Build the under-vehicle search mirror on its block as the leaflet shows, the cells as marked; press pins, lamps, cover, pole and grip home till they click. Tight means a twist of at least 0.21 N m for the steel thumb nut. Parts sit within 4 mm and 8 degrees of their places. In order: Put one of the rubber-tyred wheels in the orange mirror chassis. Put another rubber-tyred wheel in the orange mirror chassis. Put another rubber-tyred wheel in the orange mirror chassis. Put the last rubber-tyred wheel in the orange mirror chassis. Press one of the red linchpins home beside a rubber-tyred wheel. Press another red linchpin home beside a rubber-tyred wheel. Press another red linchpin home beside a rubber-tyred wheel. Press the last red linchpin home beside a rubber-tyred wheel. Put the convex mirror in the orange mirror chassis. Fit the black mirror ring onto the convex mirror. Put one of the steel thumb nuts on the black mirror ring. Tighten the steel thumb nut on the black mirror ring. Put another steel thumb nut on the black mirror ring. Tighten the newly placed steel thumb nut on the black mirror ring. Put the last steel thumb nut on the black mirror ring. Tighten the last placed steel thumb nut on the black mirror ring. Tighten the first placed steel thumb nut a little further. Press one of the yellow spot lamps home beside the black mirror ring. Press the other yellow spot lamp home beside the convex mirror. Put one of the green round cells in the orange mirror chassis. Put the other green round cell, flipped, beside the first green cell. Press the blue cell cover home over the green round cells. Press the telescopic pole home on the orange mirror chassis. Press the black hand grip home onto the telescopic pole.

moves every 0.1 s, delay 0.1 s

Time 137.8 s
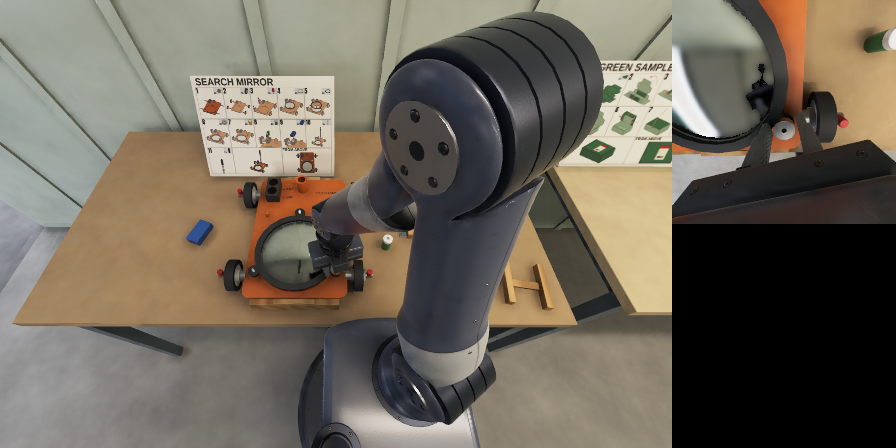C557 R501664317501600500594499533036e522530285 E500557

hold
hold
hold
R500500500500509499500
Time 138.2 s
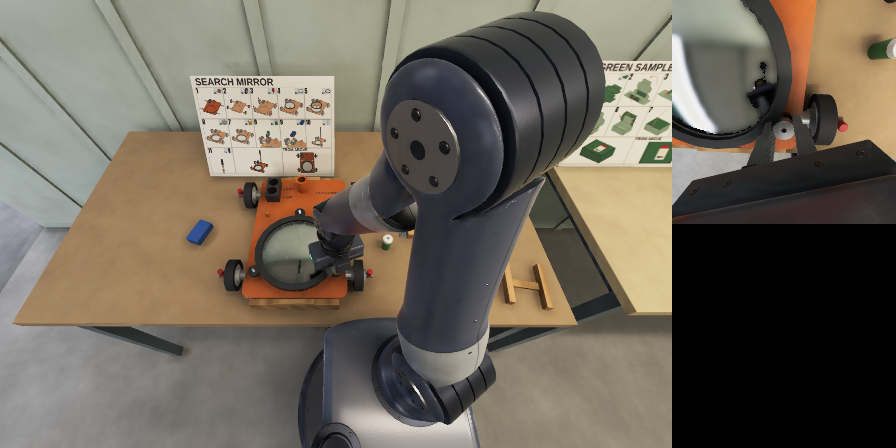C557 R501664317500600500594500535027e523530285 E500557

R500500500500530499500
R500500500500548500500
R501500500500555500500
R501500500500555500500
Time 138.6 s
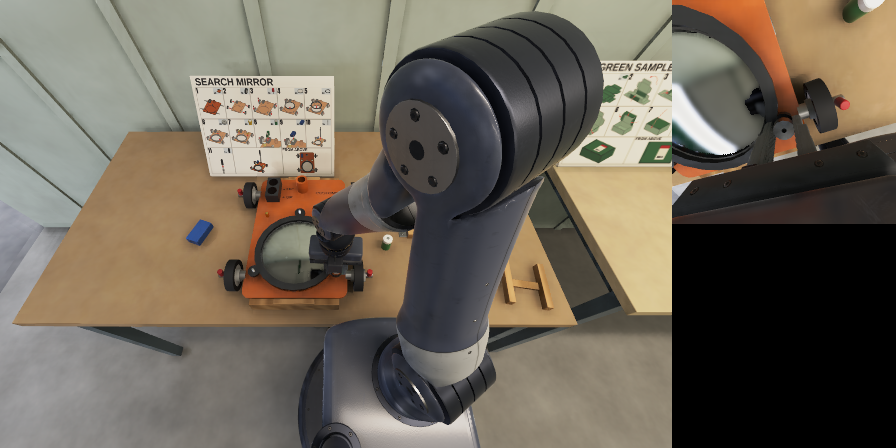C557 R501664317501600499599499486027e522530285 E500557

R500500500500555499500
R500500500500555499500
R500500500500555499500
R500500500500555500500
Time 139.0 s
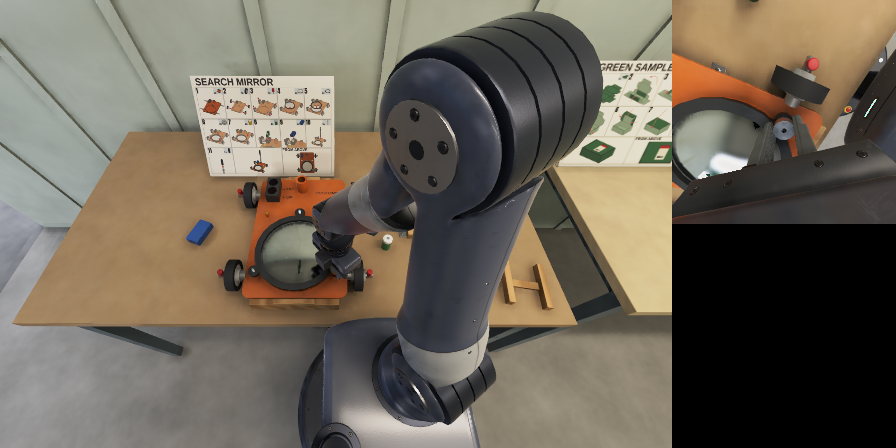C557 R501664317501600499556499417027e522530285 E500557

R500500500500555500500
R500500500500555500500
R500500500500555500500
R500500500500555499500
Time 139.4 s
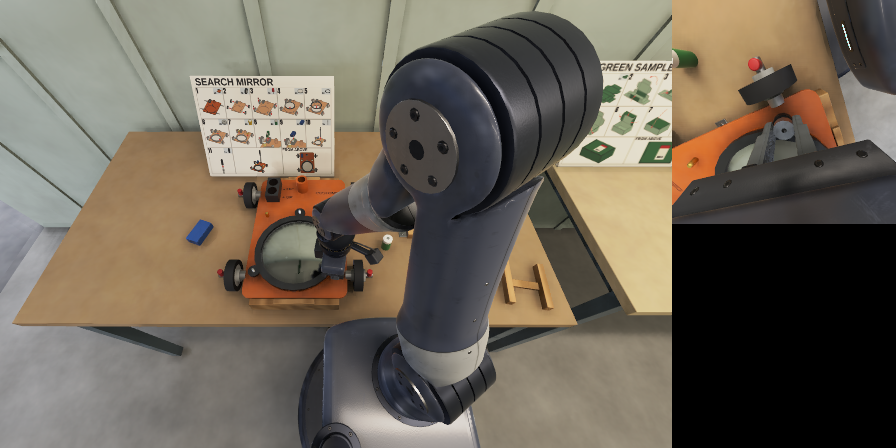C557 R501664317501600499478499403027e522530285 E500557

R500500500500555499500
R500500500500555500500
R500500500501555500500
R500500500501555500500
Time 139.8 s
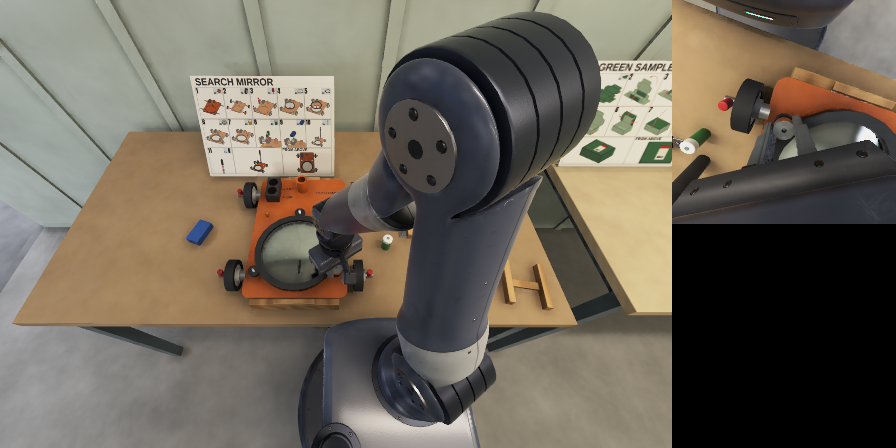C557 R501664317501600499413500451027e522530285 E500557

R500500500500555500500
R500500500500555500500
R500500500500555500500
R500500500500556499500
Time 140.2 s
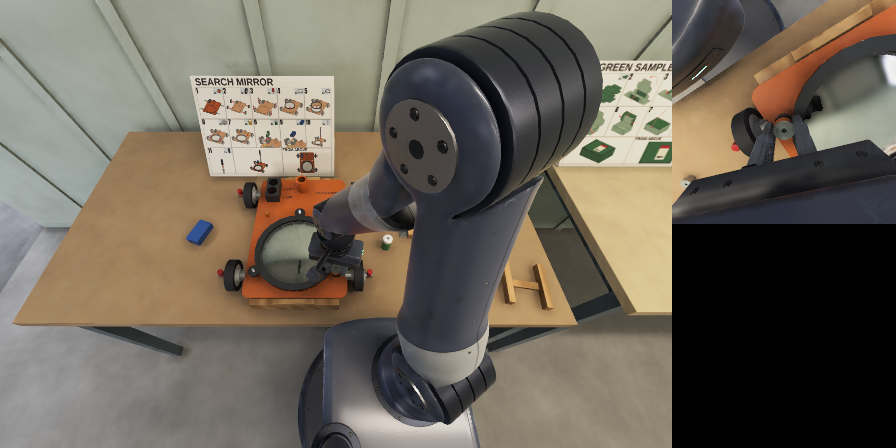C557 R501664317500600499405501531027e522530285 E500557

R501500500500555499500
R501500500500555499500
R501500500500554500500
R501500500500555500500
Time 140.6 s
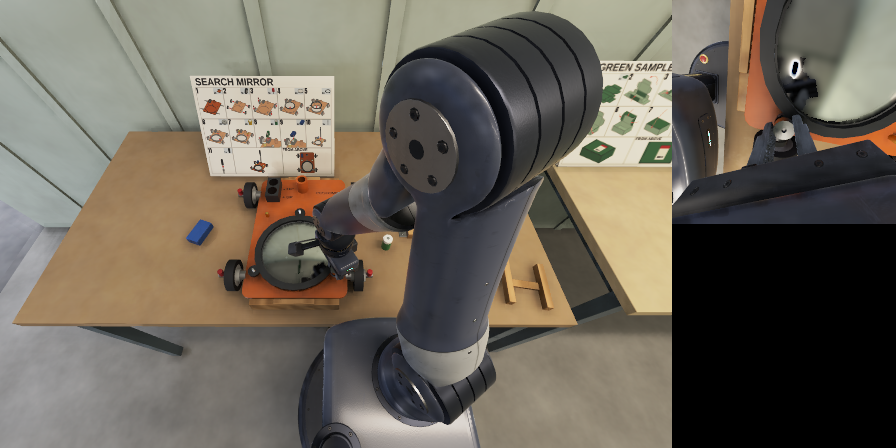C557 R501664317500600499458501591027e522530285 E500557

R501500500500556499500
R501500500500555499500
R501500500500555499500
R500500500500547500500
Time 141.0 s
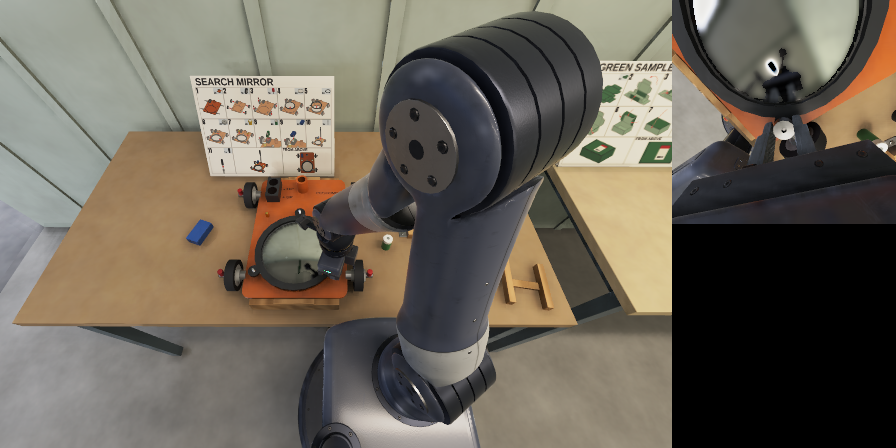C557 R501664317500600500539500592027e522530285 E500557

R500500500500525500500
hold
R501500500500501500500
hold
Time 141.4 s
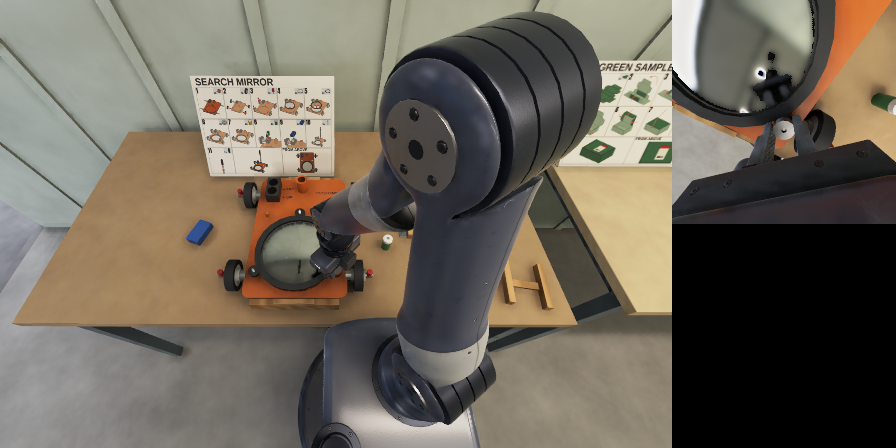C557 R501664317500600499566500575027e522530285 E500557

hold
R501500500500500500510
hold
hold
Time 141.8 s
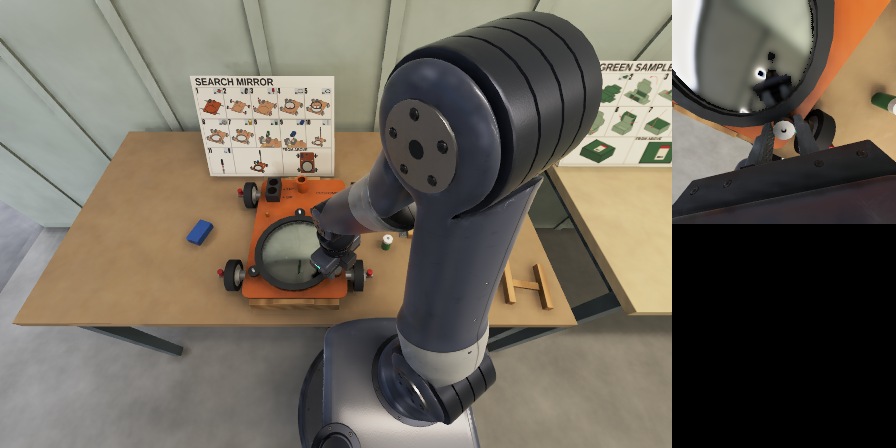C557 R501664317500600499567500574035e522530285 E500557

R500501500
R500501500500491500500
R500500500500470500500
R500500500500452500500
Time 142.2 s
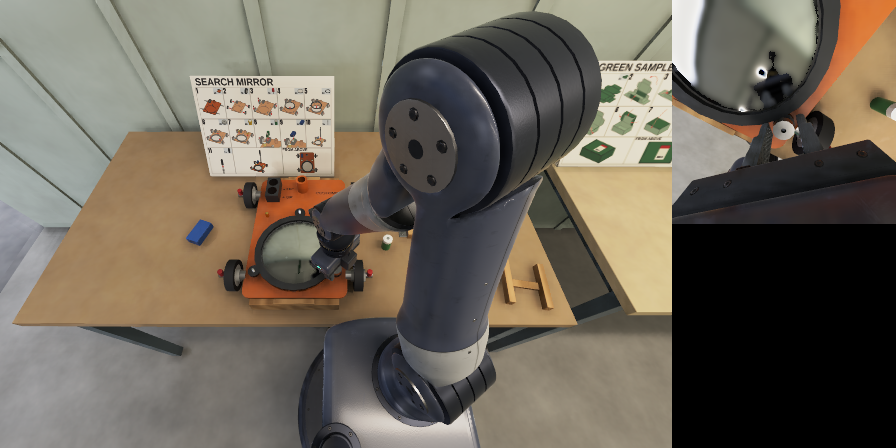C557 R501664317501600499558500581037e522530285 E500557

R500500500500446500500
R500501500500446500500
R501501499500445501500
R501500499500445501500
